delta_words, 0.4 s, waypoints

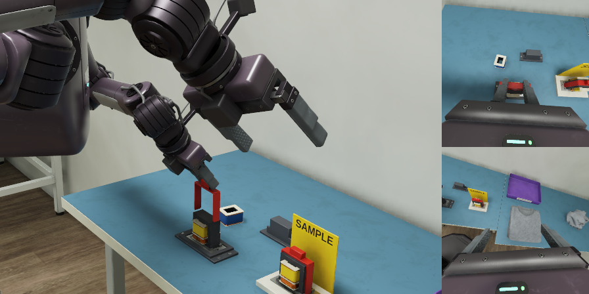R 78 267 740, 62 73 29, 69 -33 -65, 110. L -15 547 1242, 49 79 37, 60 -1 -80, 31. Base. Camera 709, 1 35 93, 100 -3 0

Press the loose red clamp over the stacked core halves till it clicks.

R right 0 tipaway 0 L down 7 near 1 close 13
